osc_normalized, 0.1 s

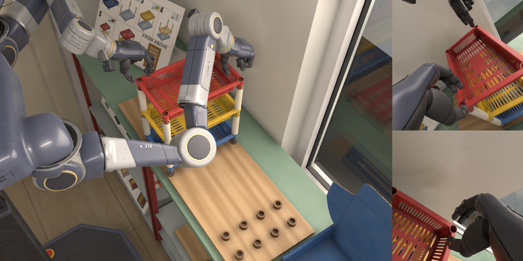R 652 -96 365, 1 1 -100, 100 -6 1, 32, tips 15 23 124, 24 70 125, 6 70 125, -10 40 65, -21 39 58. L 411 41 363, 14 0 -99, -99 6 -14, 32, tips 15 -24 124, 23 -71 126, 7 -71 125, -10 -41 63, -22 -40 58. Base. Camera 37 -785 1215, 36 52 -78, 82 -57 0

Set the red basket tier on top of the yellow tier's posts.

[-0.085, -0.118, 0.006, 0.000, 0.000, 0.000, 0.33, 0.000, 0.000, 0.000, 0.000, 0.000, 0.000, 0.000, 0.000, 0.000, 0.000, 0.000, 0.000, 0.000, 0.000, 0.000, 0.007, 0.130, 0.007, 0.000, 0.000, 0.000, 0.33, 0.000, 0.000, 0.000, 0.000, 0.000, 0.000, 0.000, 0.000, 0.000, 0.000, 0.000, 0.000, 0.000, 0.000, 0.000, 0.000, 0.000, 0.000]
